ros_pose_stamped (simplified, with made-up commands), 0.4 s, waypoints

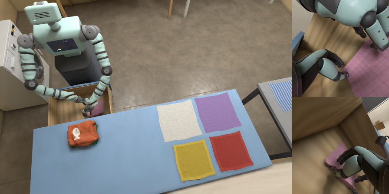R 400 23 642, 13 -5 -99, 0 100 -5, 23, tips 13 21 104, 17 57 105, 3 58 105. L 506 23 641, 17 7 -98, -7 100 6, 23, tips 12 -21 104, 18 -57 105, 4 -58 105. Base. Camera 1139 407 2147, -42 10 -90, 22 98 0
right_pose: {position: {x: 0.4002, y: 0.0229, z: 0.6419}, orientation: {x: 0.000, y: 0.998, z: -0.023, w: 0.066}}
right_gripper: {position: 0.0233}
right_thumb: {thumb_x: 0.0129, thumb_y: 0.0215, thumb_z: 0.1041}
right_index: {index_x: 0.0174, index_y: 0.0571, index_z: 0.1054}
right_middle: {middle_x: 0.0034, middle_y: 0.0576, middle_z: 0.1051}
left_pose: {position: {x: 0.5060, y: 0.0231, z: 0.6412}, orientation: {x: -0.030, y: 0.995, z: 0.031, w: 0.088}}
left_gripper: {position: 0.0235}
left_thumb: {thumb_x: 0.0124, thumb_y: -0.0213, thumb_z: 0.1043}
left_index: {index_x: 0.0177, index_y: -0.0571, index_z: 0.1049}
left_middle: {middle_x: 0.0036, middle_y: -0.0576, middle_z: 0.1050}
base: {forward: 0.0000, left: 0.0000, turn_left: 0.000}

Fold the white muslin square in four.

right_pose: {position: {x: 0.3999, y: 0.0190, z: 0.6679}, orientation: {x: 0.000, y: 0.998, z: -0.024, w: 0.066}}
right_gripper: {position: 0.0254}
right_thumb: {thumb_x: 0.0129, thumb_y: 0.0204, thumb_z: 0.1040}
right_index: {index_x: 0.0174, index_y: 0.0583, index_z: 0.1046}
right_middle: {middle_x: 0.0036, middle_y: 0.0577, middle_z: 0.1053}
left_pose: {position: {x: 0.5067, y: 0.0194, z: 0.6668}, orientation: {x: -0.030, y: 0.995, z: 0.030, w: 0.087}}
left_gripper: {position: 0.0256}
left_thumb: {thumb_x: 0.0124, thumb_y: -0.0201, thumb_z: 0.1043}
left_index: {index_x: 0.0177, index_y: -0.0580, index_z: 0.1049}
left_middle: {middle_x: 0.0036, middle_y: -0.0586, middle_z: 0.1050}
